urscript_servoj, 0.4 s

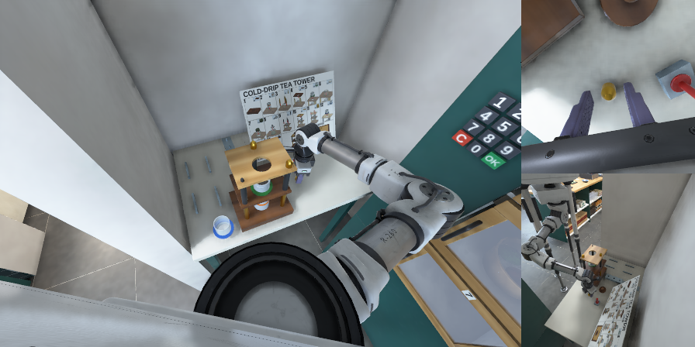R joints 55 82 -106 97 80 -76 -57, 745 -60 767, 0 0 -100, 98 18 0, 42. Torso joints 666. Base. Head 9 54. Camera 242 12 1448, 58 10 -81, 16 -99 0
servoj([0.9684, 1.4304, -1.8450, 1.6844, 1.3962, -1.3194, -0.9993])
rq_move(158)
set_torso([0.666])
set_base([0.000, 0.000, 0.0000])
set_head([0.1629, 0.9415])

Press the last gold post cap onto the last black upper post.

servoj([0.9624, 1.4120, -1.8561, 1.6675, 1.3800, -1.3084, -0.9950])
